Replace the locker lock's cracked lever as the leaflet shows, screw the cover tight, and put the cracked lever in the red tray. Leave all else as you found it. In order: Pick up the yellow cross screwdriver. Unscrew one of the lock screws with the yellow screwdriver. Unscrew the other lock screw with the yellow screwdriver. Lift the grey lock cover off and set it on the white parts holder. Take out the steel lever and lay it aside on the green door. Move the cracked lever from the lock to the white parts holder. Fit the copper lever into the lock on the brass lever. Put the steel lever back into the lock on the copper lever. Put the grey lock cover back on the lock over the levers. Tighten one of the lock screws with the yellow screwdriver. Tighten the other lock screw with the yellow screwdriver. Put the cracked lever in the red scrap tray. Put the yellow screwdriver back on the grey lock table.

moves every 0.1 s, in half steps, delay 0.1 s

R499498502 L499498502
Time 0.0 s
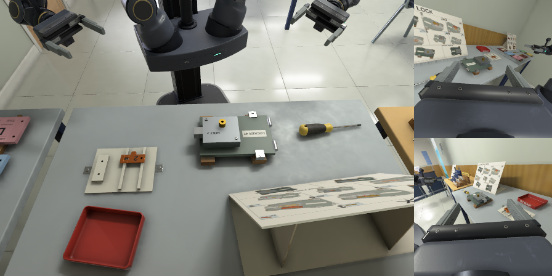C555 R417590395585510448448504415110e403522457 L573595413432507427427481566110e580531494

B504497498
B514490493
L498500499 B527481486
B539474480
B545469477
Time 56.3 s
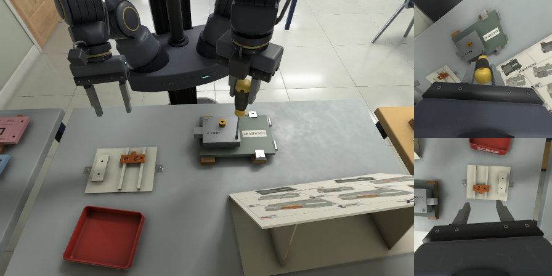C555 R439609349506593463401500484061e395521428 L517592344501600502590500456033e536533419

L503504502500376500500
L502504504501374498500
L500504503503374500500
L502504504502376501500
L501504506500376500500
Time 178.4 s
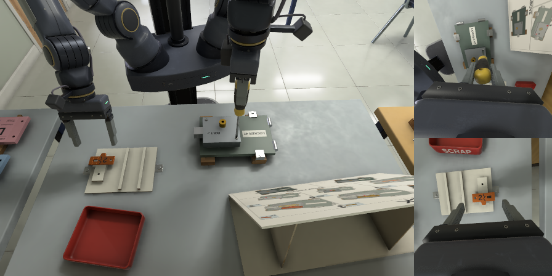C555 R422629339501591459400500498088e388527415 L517592344503600499470500405033e544535418

L504504505502620501500
L502504504500580500500
L502504504500532500500
hold
hold
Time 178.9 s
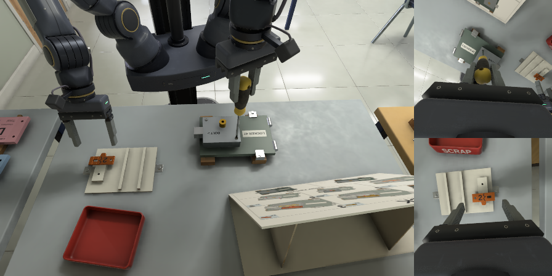C555 R422629339501591459400500498088e388527415 L517592345502600497411500454033e548537418

L502496501502494501500
L502488501500478500500
L500486503500440500500
L498490503500404500500
L499496502500384500500
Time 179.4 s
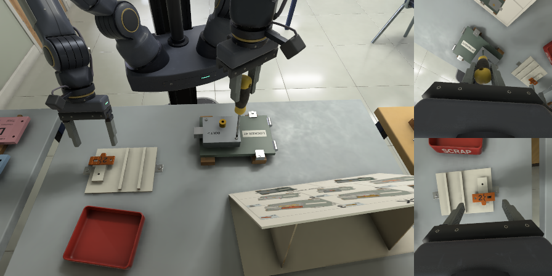C555 R422629339501591459400500498088e389527415 L517591344502600498422500437033e547536418

L500498500500376500500
L500500500500376500500
L500498500500376500500
L501498498500378500500e483500493
L503498500500378500500
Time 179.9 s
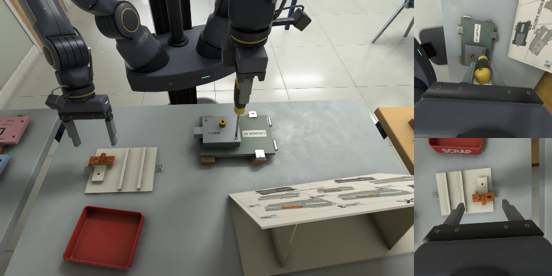C555 R422629339501591459400500498088e389527415 L517591344503600501518500402033e540534418

L504500501501378498500
L502498501500380500500
L502498501500376500500
L503498502500378500500
L503498502500376500500
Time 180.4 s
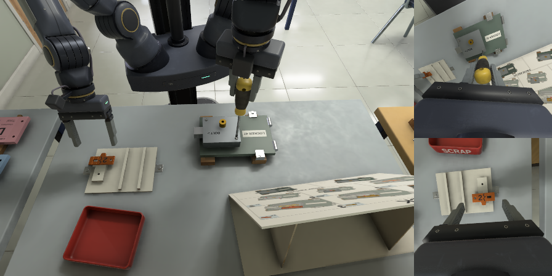C555 R422629339501591459400500498088e389527415 L517591343501600503591500459033e536533418

L502498504500378500500
L502498504500380500500
L502498504500380500500
L502498504500376500500
L504498505500378500500
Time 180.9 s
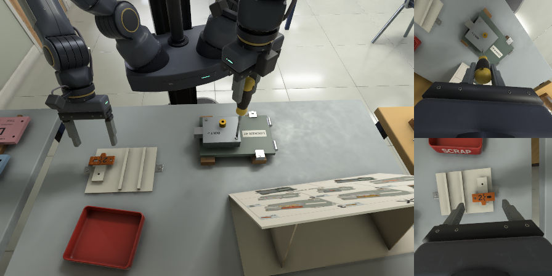C555 R422629339501591459400500498088e389527415 L517591344498600502570500571033e532531420

L502498504500378500500
L502498504500378500500
L501498506500378500500
L499498504498384499500
L499506504501426498500
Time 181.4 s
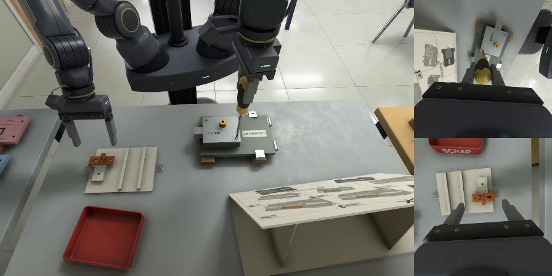C555 R422629339501591459400500498088e389527415 L518591344497600499469500595033e527528423

L500514503500478500500
L502512501500544500500
L503506502500594500500
L503504500500620500500
L503504500500626500500
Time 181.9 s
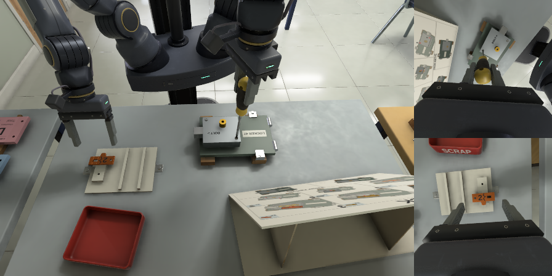C555 R422629339501591459400500498088e388527415 L517592344497600499469500595033e527528423

L503504500500626500500
L502504501500626500500
L500504500500624500500
L500504500500626500500
L500504500500628500500e524514488
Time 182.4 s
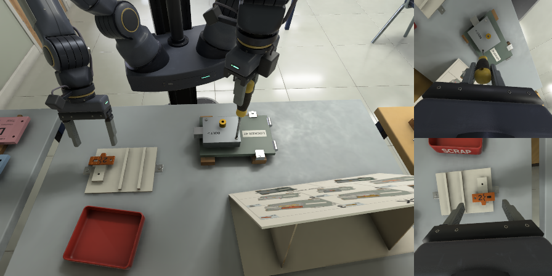C555 R422629339501591459400500498088e388527415 L517592344498600502570500571033e532531420

L500504503499628502500
L500504503499624502500
L499504502500628500500
L499504502500626500500
L500504503500626500500
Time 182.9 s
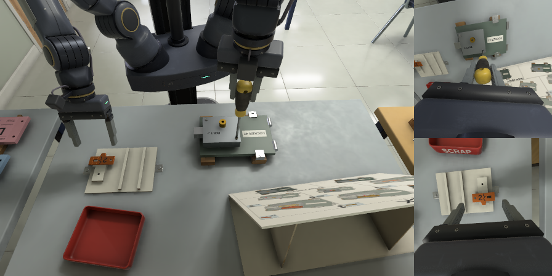C555 R422629339501591459400500498088e388527415 L517592344501600503595500468033e537534418

L501504506499626502500
L501504506499626502500
L502504504500626500500
L500504503500628500500
L502504504500624500500
